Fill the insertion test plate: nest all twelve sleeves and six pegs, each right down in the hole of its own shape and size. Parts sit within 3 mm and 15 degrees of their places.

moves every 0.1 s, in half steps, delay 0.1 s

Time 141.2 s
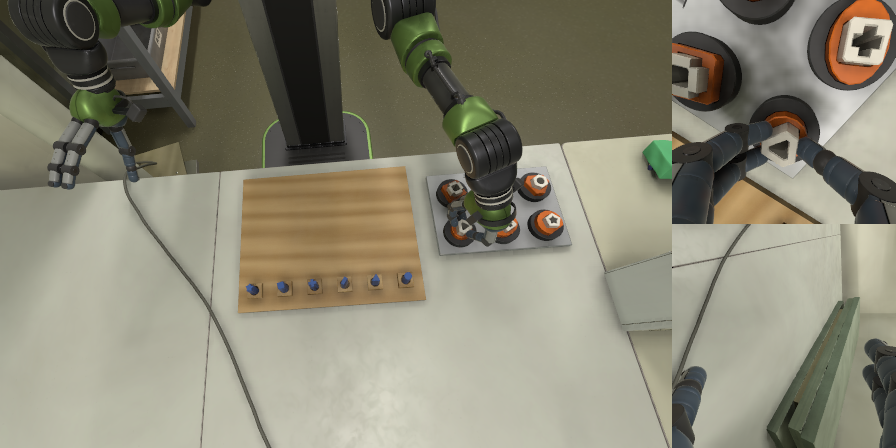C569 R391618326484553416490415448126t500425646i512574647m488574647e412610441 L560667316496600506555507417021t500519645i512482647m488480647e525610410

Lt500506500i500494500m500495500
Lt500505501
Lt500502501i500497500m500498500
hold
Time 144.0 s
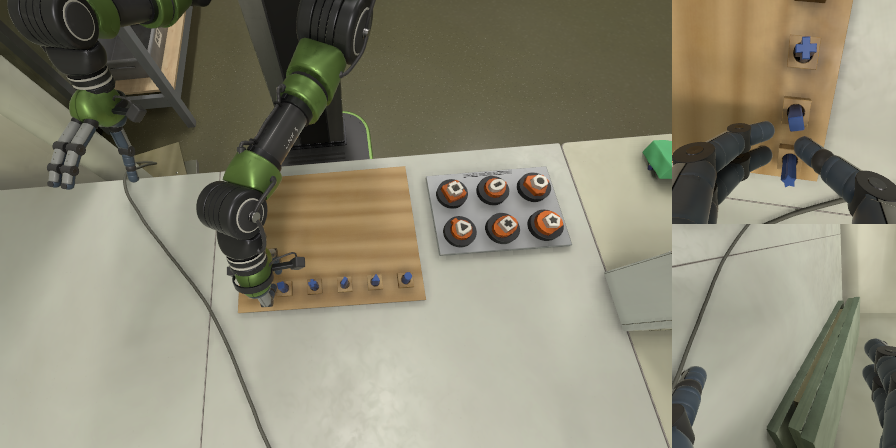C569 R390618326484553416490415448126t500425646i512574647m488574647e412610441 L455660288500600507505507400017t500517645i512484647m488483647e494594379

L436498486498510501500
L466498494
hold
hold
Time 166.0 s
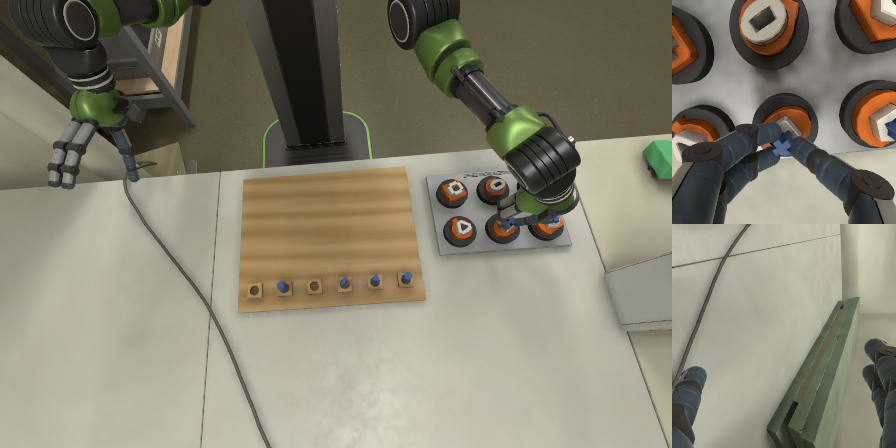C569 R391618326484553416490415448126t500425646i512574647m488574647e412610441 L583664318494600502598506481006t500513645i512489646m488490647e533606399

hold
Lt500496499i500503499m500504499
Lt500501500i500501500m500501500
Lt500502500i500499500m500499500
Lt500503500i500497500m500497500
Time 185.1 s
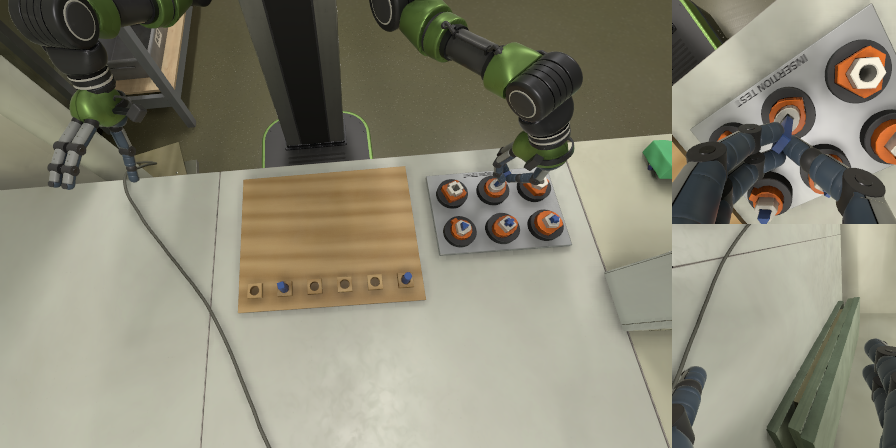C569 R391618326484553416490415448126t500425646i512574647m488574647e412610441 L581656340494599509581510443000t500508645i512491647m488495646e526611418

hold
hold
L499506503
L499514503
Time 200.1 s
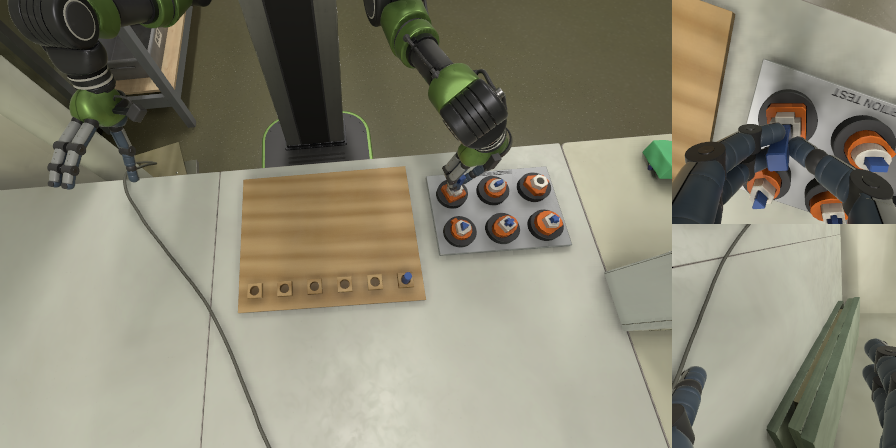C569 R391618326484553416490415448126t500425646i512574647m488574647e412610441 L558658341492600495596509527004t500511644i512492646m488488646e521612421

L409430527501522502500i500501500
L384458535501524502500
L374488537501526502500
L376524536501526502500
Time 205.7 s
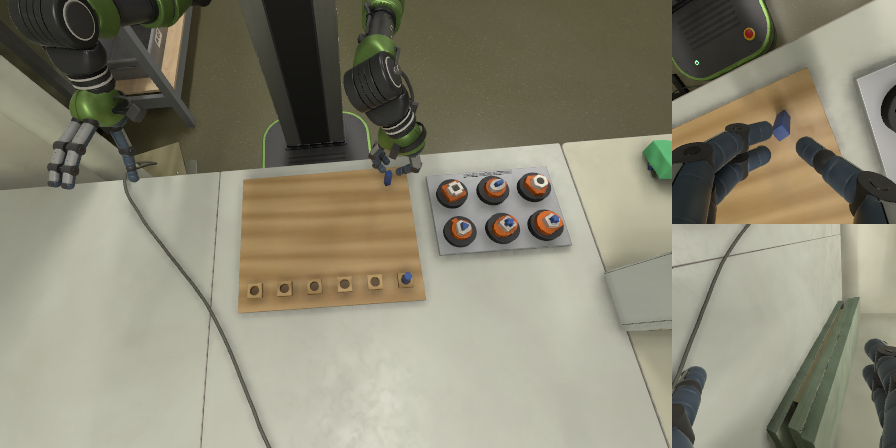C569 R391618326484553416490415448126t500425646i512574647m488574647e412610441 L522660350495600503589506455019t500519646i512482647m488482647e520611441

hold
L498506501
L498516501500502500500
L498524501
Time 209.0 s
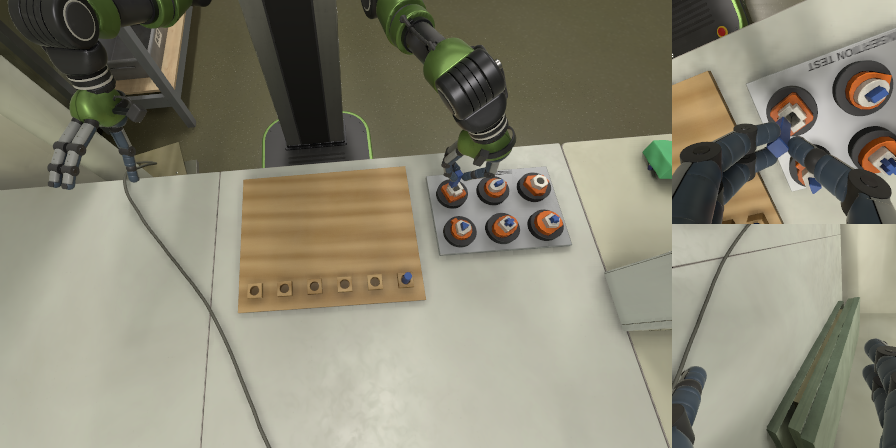C569 R391618326484553416490415448126t500425646i512574647m488574647e412610441 L557653340494600502593506463006t500511645i512488646m488488646e520612427

hold
hold
hold
L498504501498500501500
L500508500499500503500
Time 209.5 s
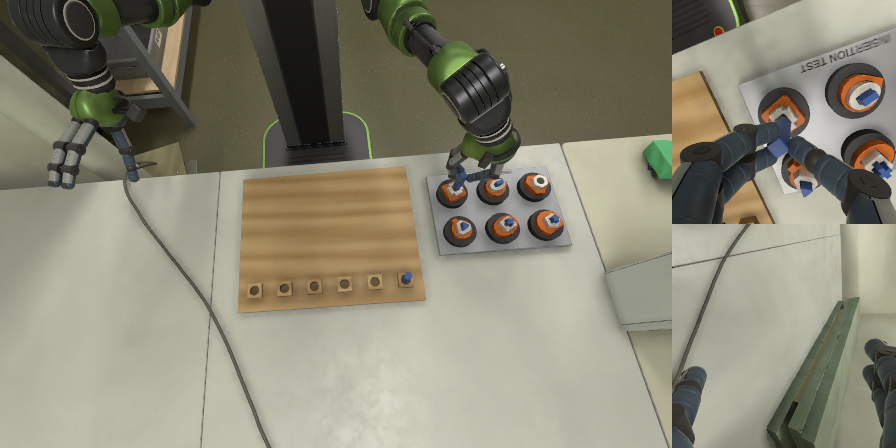C569 R391618326484553416490415448126t500425646i512574647m488574647e412610441 L559653340495600503593505464006t500511645i512488646m488488646e520612426

L501510502
L501508502
L499506503
L499508503
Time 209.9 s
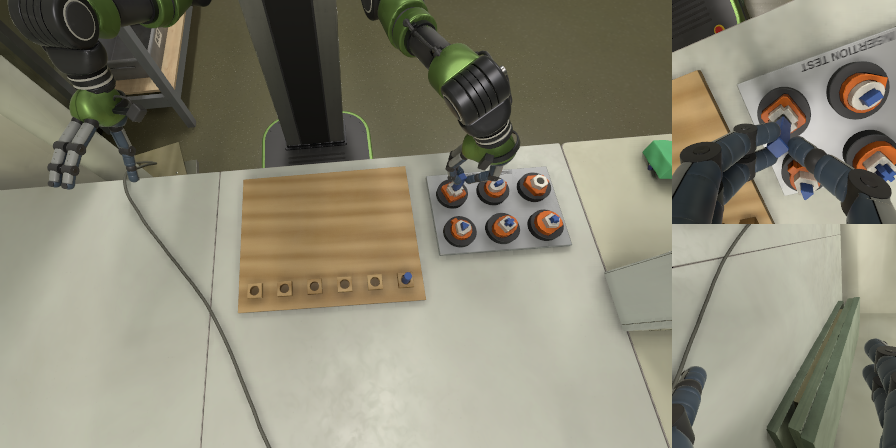C569 R391618326484553416490415448126t500425646i512574647m488574647e412610441 L559655340494600502593506464006t500511645i512488646m488488646e520612426

L499510503
L501514502
L501516502
L500520500
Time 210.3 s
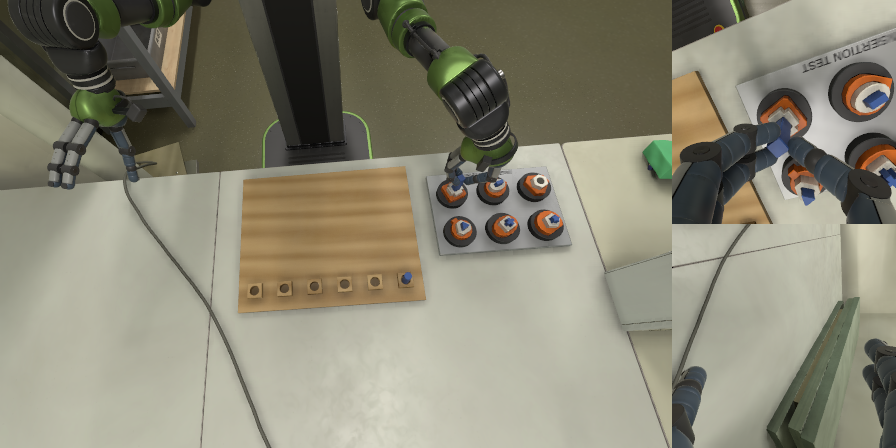C569 R391618326484553416490415448126t500425646i512574647m488574647e412610441 L559657340494600502593506464006t500511645i512488646m488488646e520612426

L499522503
L498522501
L501522502
L501522502
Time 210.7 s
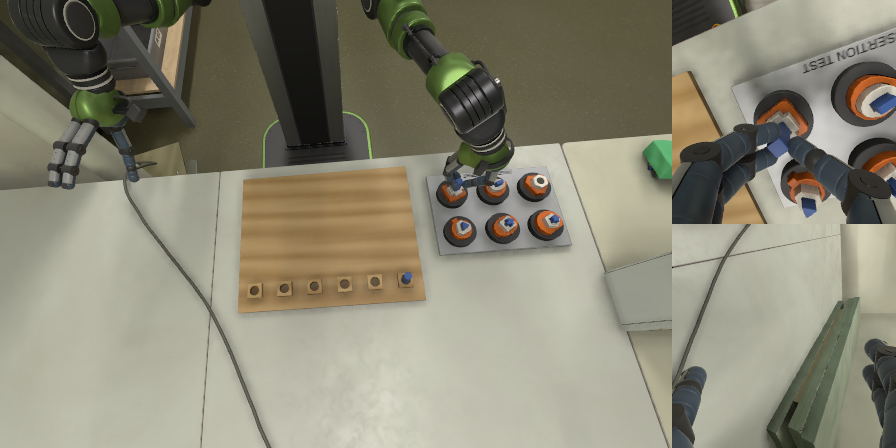C569 R391618326484553416490415448126t500425646i512574647m488574647e412610441 L559661340494600502593506464006t500511645i512488646m488488646e520612427

L501520502
L500514500
hold
hold
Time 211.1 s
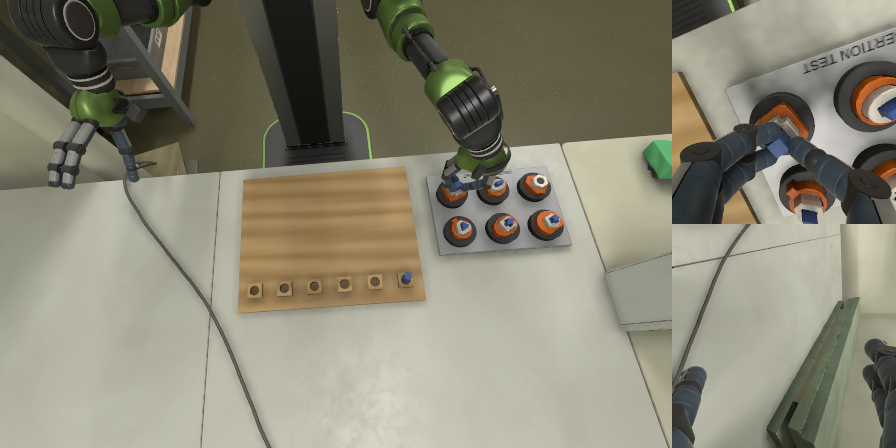C569 R391618326484553416490415448126t500425646i512574647m488574647e412610441 L559664340494600502593506464006t500511645i512488646m488488646e520612427

L499502503
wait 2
Lt500496499i500503499m500504499
Lt500501500i500501500m500501500
Lt500502500i500499500m500499500
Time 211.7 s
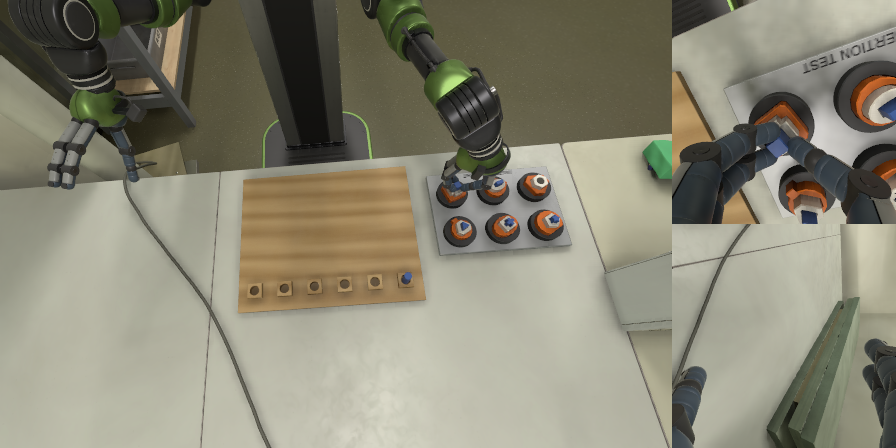C569 R391618326484553416490415448126t500425646i512574647m488574647e412610441 L559664340494600502593506464006t500511645i512488646m488488647e520612427

Lt500503500i500497500m500497500
Lt500503500i500496500m500496500
Lt500503500i500496500m500496500
Li500496500m500496500
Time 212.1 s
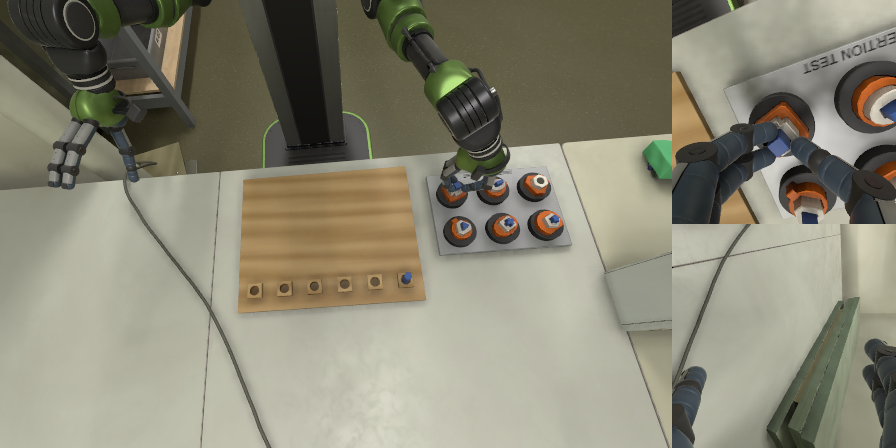C569 R391618326484553416490415448126t500425646i512574647m488574647e412610441 L559665340494600502593506464012t500515645i512485646m488486646e520612427

Lm500496500
L498490501
L498476501i500501500m500499500
L488468484498498501500t500501500i500501500m500501500
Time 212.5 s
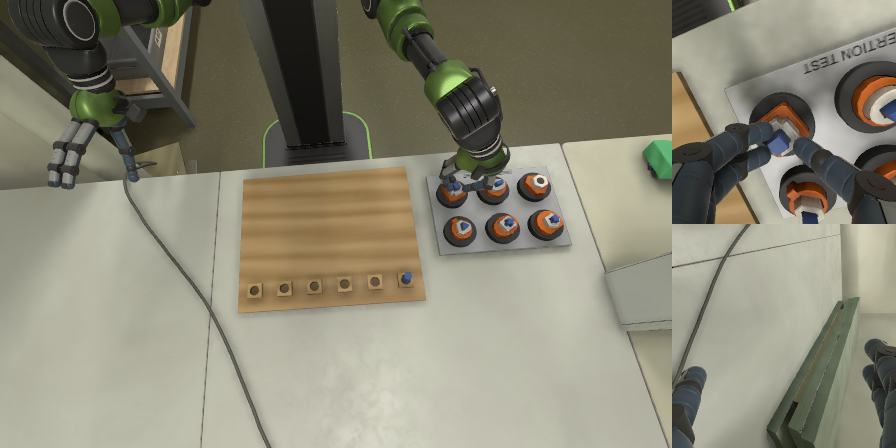C569 R391618326484553416490415448126t500425646i512574647m488574647e412610441 L559664340494600502593506464017t500517645i512482646m488482646e520612427

L471468456500494500500
L451474424500488500500t500501500
L435484400500484500500t500501500
L428492388500482500500
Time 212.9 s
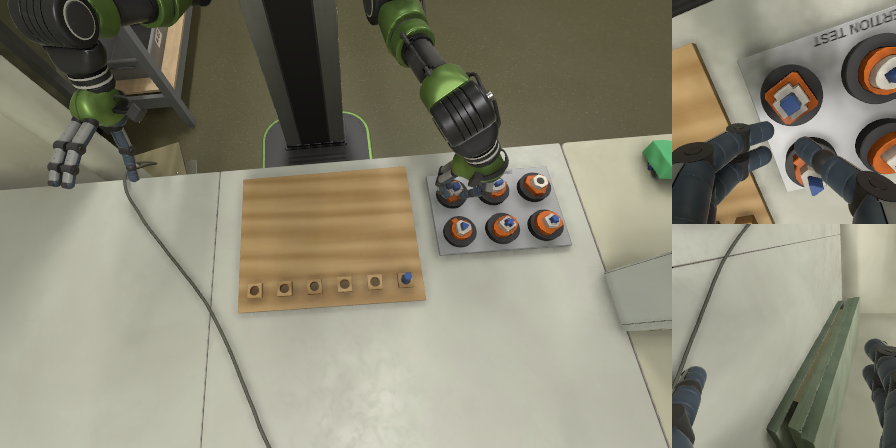C569 R391618326484553416490415448126t500425646i512574647m488574647e412610441 L554659331494600502595506468017t500517645i512483646m488483646e521612422

L424496385500482500500
L424498385500484500500
L425498387498484501500
L427498391498484501500
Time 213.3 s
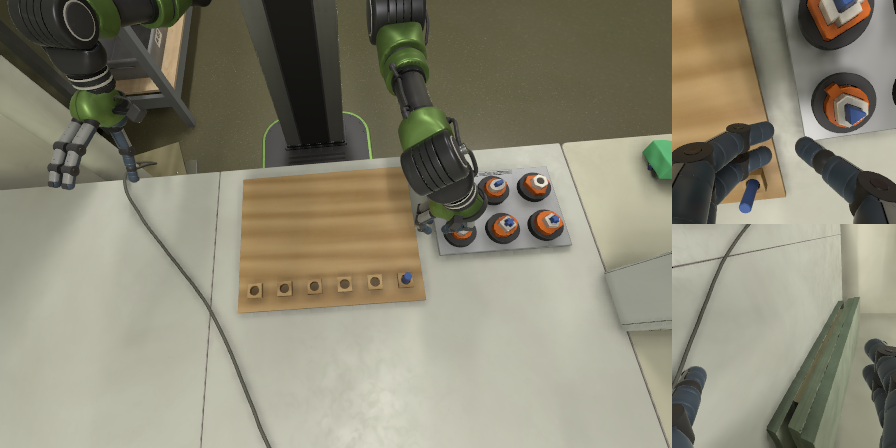C569 R391618326484553416490415448126t500425646i512574647m488574647e412610441 L541659311494600502597506478018t500518645i512483646m488483646e521608403

L431498395498484501500
L441502413500486500500
L456504434500490500500
L475504461
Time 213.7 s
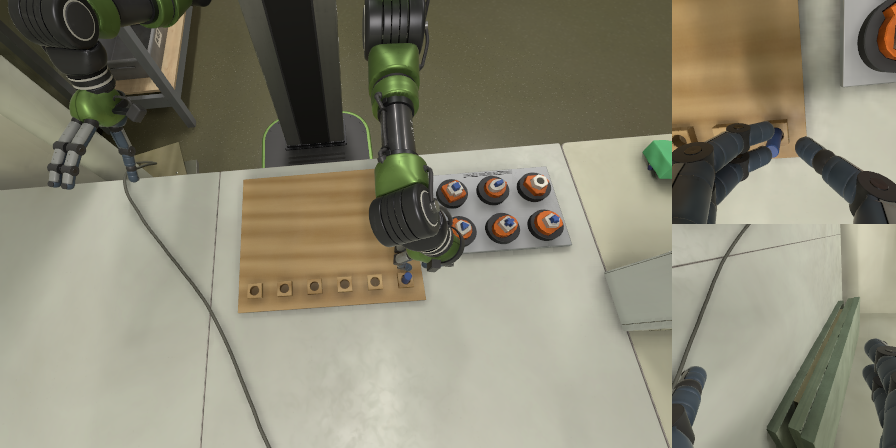C569 R390618326484553416490415448126t500425646i512574647m488574647e412610441 L530659294494600501599506487018t500518645i512483646m488483646e518600384

L487502482498496501500
L497500495498498501500
hold
hold
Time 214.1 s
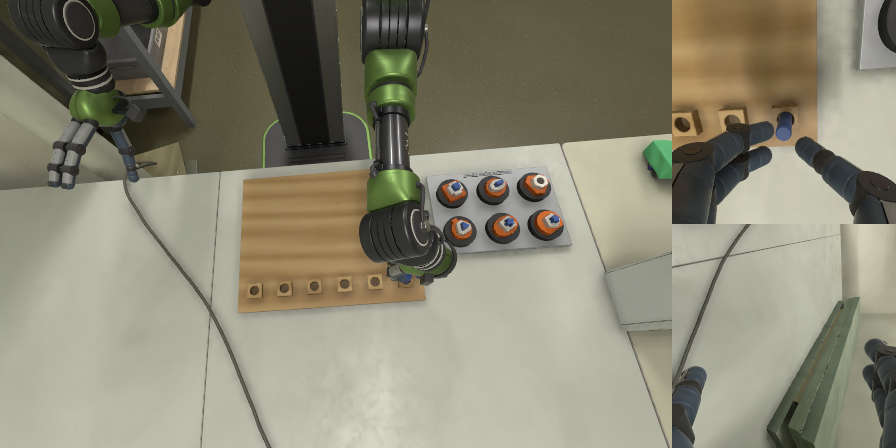C569 R390618326484553416490415448126t500425646i512574647m488574647e412610441 L527660290494600500599506489018t500518645i512483646m488483646e517597378

hold
L502506504500502500500
L502512504500506500500
L502520504
L501524502500506500500
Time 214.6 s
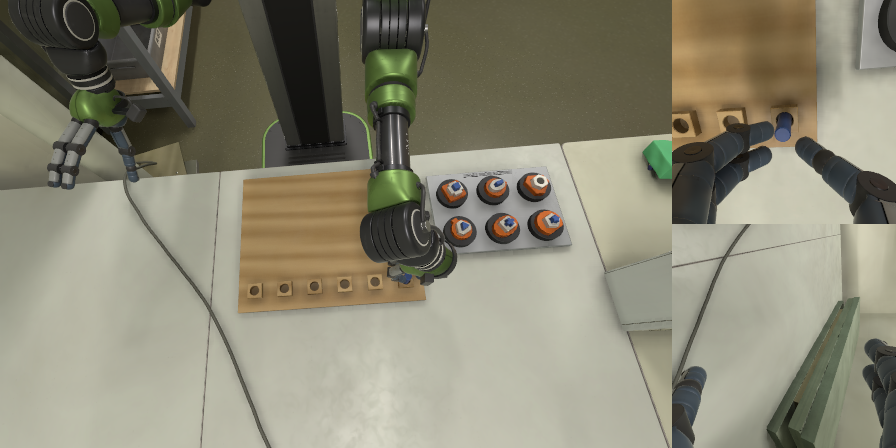C569 R390618326484553416490415448126t500425646i512574647m488574647e412610441 L528661290494600501599506488018t500518645i512483646m488483646e517597378

L501524502
L501522502
L501514502
hold
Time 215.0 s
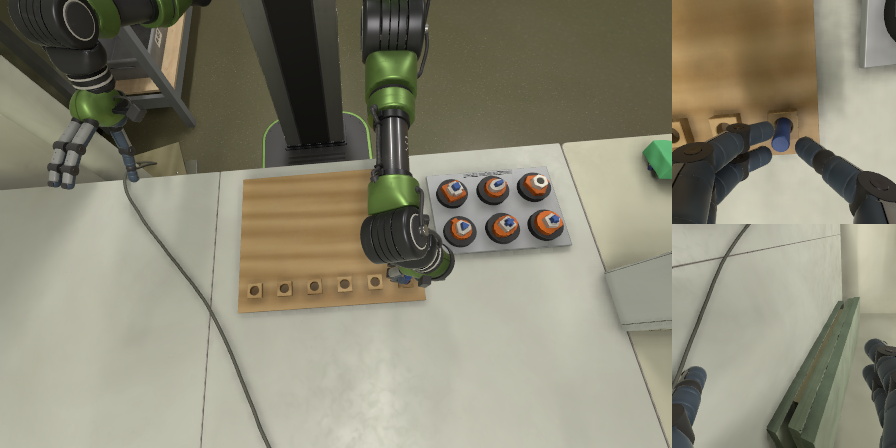C569 R391618326484553416490415448126t500425646i512574647m488574647e412610441 L528665290494600501599506485018t500518645i512483646m488483646e517597378

hold
Lt500496500i500503500m500503500
Lt500495500i500504500m500504500
Li500504500m500504500
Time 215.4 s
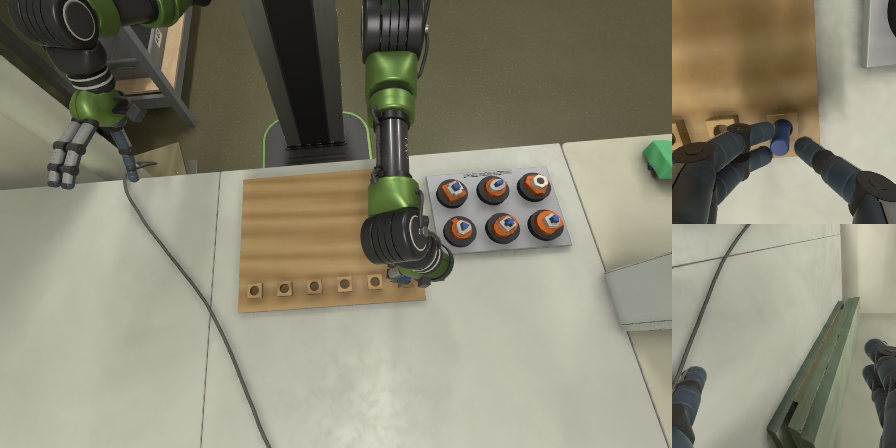C569 R391618326484553416490415448126t500425646i512574647m488574647e412610441 L528666290494600501599506485015t500516645i512484646m488484646e517597378

Lt500495500i500504500m500504500
Lt500495500i500504500m500504500
Lt500501500i500505500m500499500
Lt500498499i500501499m500502499
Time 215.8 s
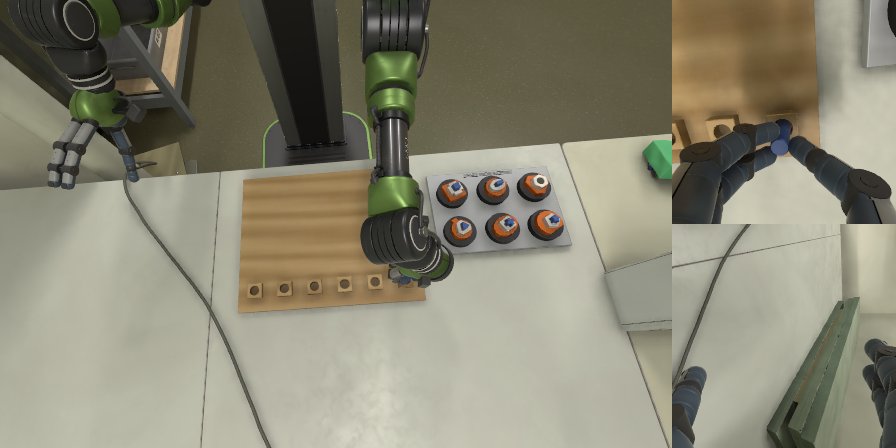C569 R391618326484553416490415448126t500425646i512574647m488574647e412610441 L528666290494600501599506485008t500512646i512488647m488487647e517597378

Lt500495497i500503498m500504498
L501498502t500493497m500505498
L501486502i500503499
L502468504i500504499m500504499
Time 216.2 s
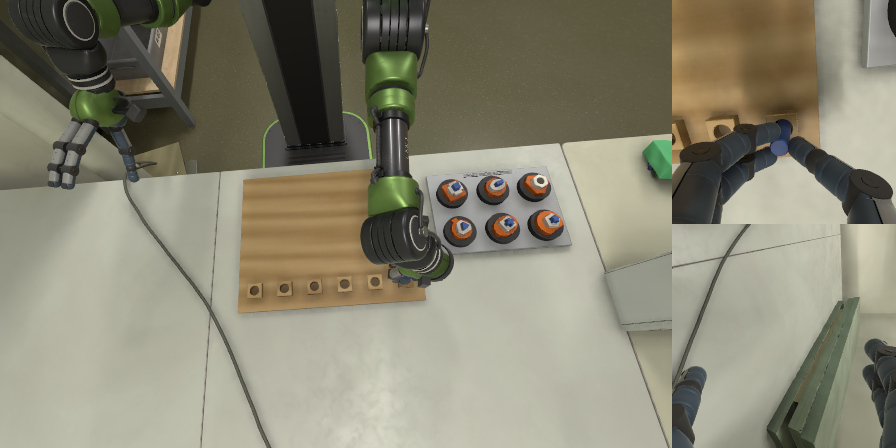C569 R391618326484553416490415448126t500425646i512574647m488574647e412610441 L528666290494600501599506485006t500511645i512488646m488488646e517597378

L505442506
L517422512
L543418531500502500500
L572428550t500494498i500505498m500505498
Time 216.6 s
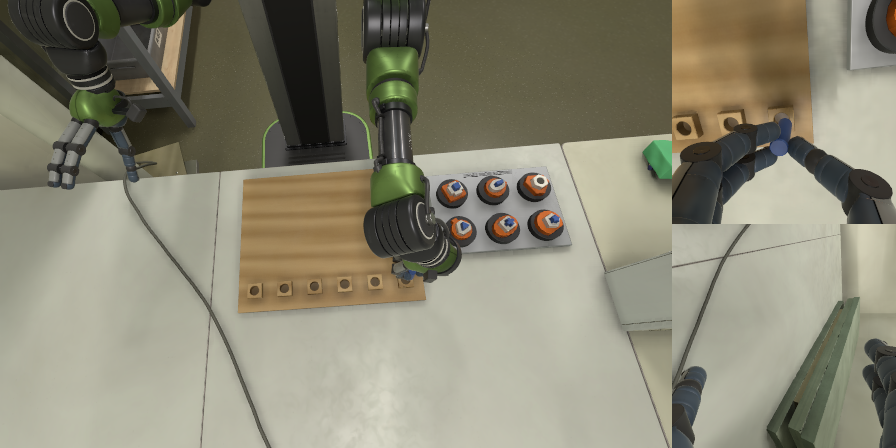C569 R390618326484553416490415448126t500425646i512574647m488574647e412610441 L530656291494600500599506485006t500511645i512488646m488488646e517598380

L596454568i500506498m500506498
L610476574500502500500t500493498
L614492579
L616496578500504500500t500493497
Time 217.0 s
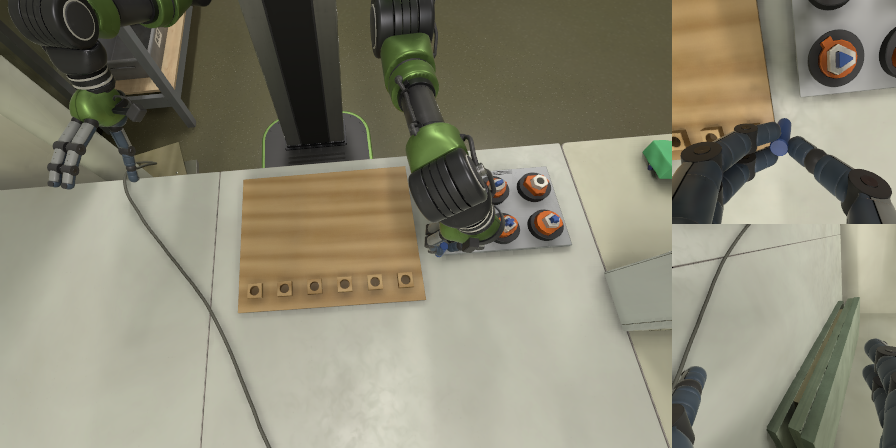C569 R391618326484553416490415448126t500425646i512574647m488574647e412610441 L545649302494600500599506484005t500511645i512489646m488488646e522603388

L614498579
L614498577
L614500579501502497500
L614500579
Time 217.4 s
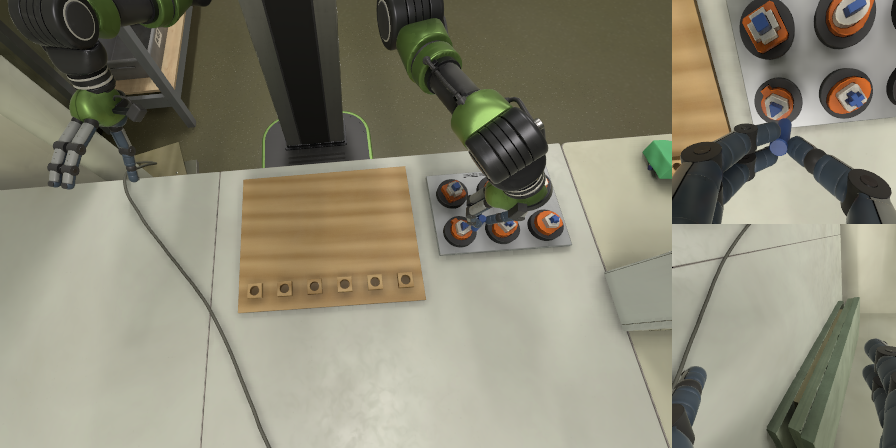C569 R391618326484553416490415448126t500425646i512574647m488574647e412610441 L565649315493600500598507483005t500511645i512489646m488488646e527607399

L614500579501502497500
L614498577499502498500
L614498579
L612500578500502500500
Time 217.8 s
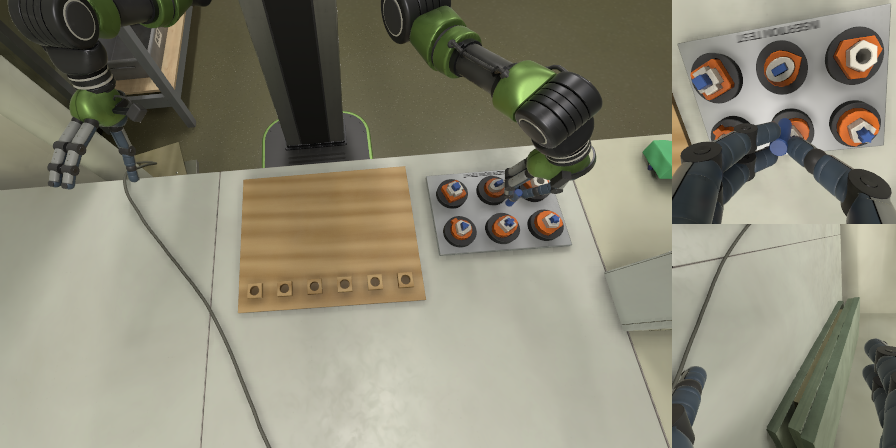C569 R391618326484553416490415448126t500425646i512574647m488574647e412610441 L585649329494600501598506481005t500511645i512489646m488488646e531608406

L605506572
L594514564499502498500
L567522548501502497500
L540526530
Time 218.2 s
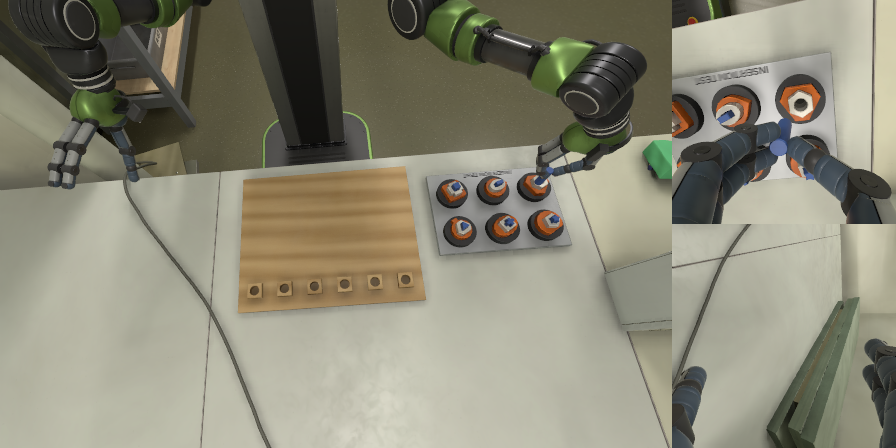C569 R391618326484553416490415448126t500425646i512574647m488574647e412610441 L603650341494600501598506480005t500511645i512489646m488488646e535609409

L516520515
hold
hold
Lt500494498i500507497
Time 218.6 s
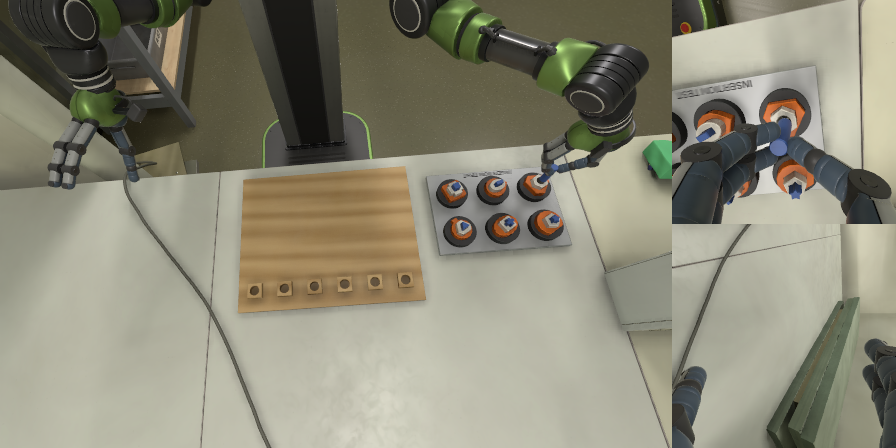C569 R391618326484553416490415448126t500425646i512574647m488574647e412610441 L606654343494600501598506480005t500511645i512489646m488488646e536609410

hold
hold
hold
Lt500495498i500505498m500505498
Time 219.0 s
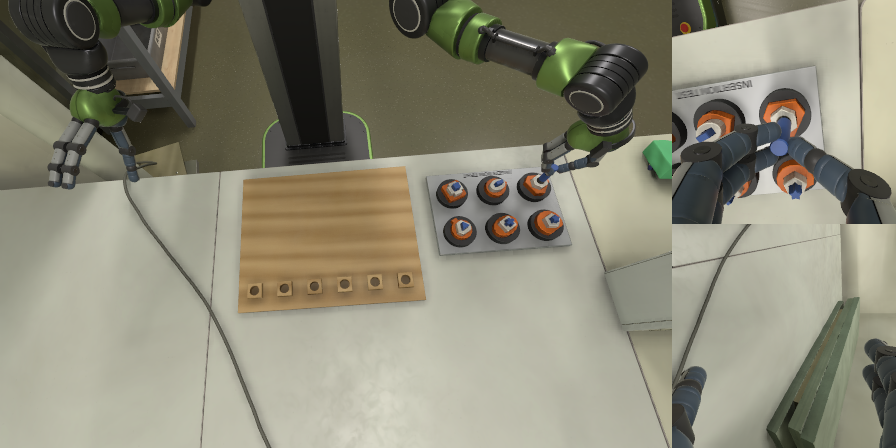C569 R391618326484553416490415448126t500425646i512574647m488574647e412610441 L606654343495600501598506480005t500511645i512489646m488488646e535609410

Lt500496498i500504498m500504498
hold
hold
Lm500503499
hold
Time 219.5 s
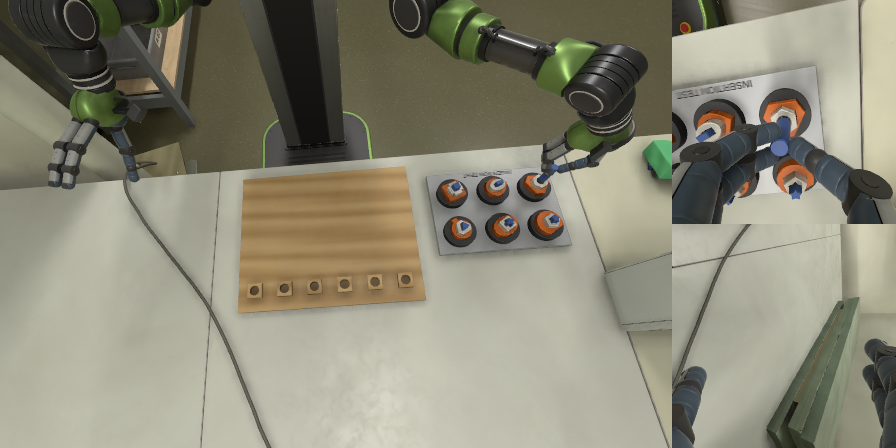C569 R391618326484553416490415448126t500425646i512574647m488574647e412610441 L606654343495600501598506480006t500512645i512489646m488489646e535609410

hold
L500500500
L499504498499500503500
L499506498
